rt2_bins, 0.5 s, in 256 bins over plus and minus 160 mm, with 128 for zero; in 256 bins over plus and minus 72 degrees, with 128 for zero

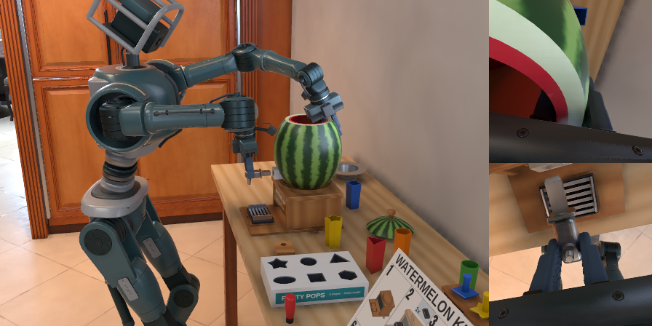R 367 44 170, 11 3 -99, 26 -97 0, 21. L 632 113 284, 40 11 -91, 88 23 41, 22. Base. Camera 477 -1533 750, -8 94 -33, 100 8 -1

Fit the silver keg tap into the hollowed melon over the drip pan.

0 143 130 128 128 128 128 254 128 128 128 128 128 128 255 128 128 128
